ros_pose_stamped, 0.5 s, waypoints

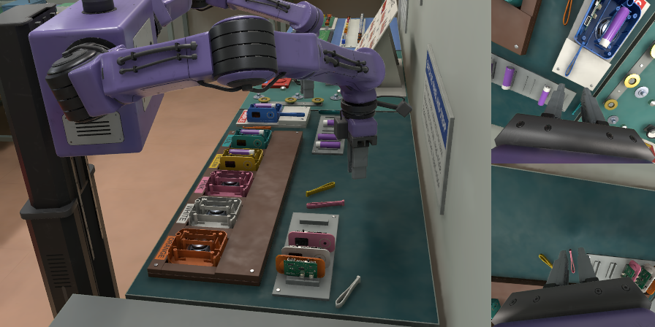R 552 -107 90, 0 -1 -100, 10 -100 1, 21. L 500 395 91, 0 0 -100, -9 100 0, 33. Base. Camera 355 -1117 618, -3 90 -44, 100 0 -6
right_pose: {position: {x: 0.5524, y: -0.1070, z: 0.0904}, orientation: {x: 0.999, y: 0.048, z: -0.001, w: 0.003}}
right_gripper: {position: 0.0211}
left_pose: {position: {x: 0.5004, y: 0.3952, z: 0.0911}, orientation: {x: 0.047, y: -0.999, z: 0.001, w: 0.002}}
left_gripper: {position: 0.0330}
base: {forward: 0.0000, left: 0.0000, turn_left: 0.000}

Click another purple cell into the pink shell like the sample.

right_pose: {position: {x: 0.5513, y: -0.1082, z: 0.0912}, orientation: {x: 0.999, y: 0.044, z: -0.001, w: 0.004}}
left_pose: {position: {x: 0.5000, y: 0.3939, z: 0.0913}, orientation: {x: 0.047, y: -0.999, z: -0.001, w: -0.001}}
base: {forward: -0.0433, left: 0.0053, turn_left: -0.251}
